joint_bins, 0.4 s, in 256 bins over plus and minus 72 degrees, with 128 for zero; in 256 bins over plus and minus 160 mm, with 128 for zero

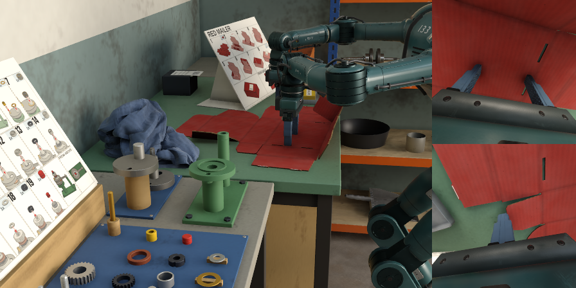R joints 85 30 -87 82 -94 91 -123, 527 -143 31, 0 -1 -100, 9 100 -1, 0. L joints 84 35 -90 100 85 -88 60, 458 127 15, 0 0 -100, 8 100 0, 88. Torso joints 286. Base. Camera 309 1572 523, 23 -91 -34, -97 -24 -3

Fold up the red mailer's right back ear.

133 122 130 125 131 133 131 0 128 128 128 128 128 128 128 204 128 128 128 128
